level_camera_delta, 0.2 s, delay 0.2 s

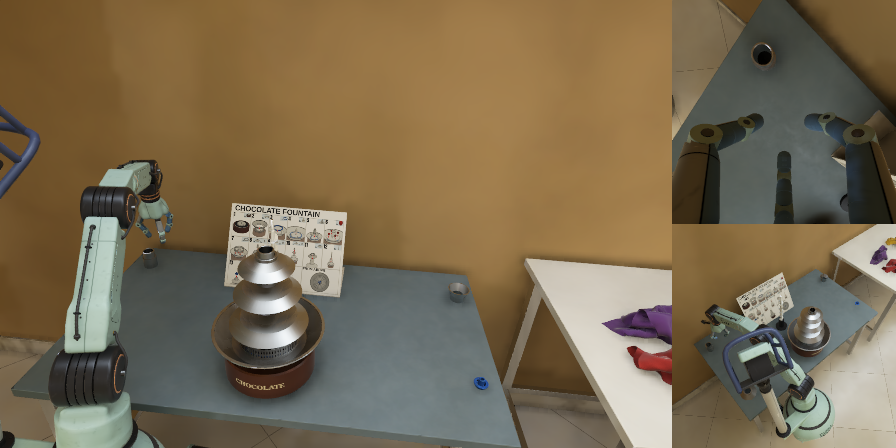R -593 732 1265, -3 99 15, 100 2 7, 54, tips 0 -35 147, 30 18 146, -30 18 147. Base. Camera 913, 2 47 88, 100 -4 0

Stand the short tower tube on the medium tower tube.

R441555552502499501500t500500500i500500500m500500500 B500500500
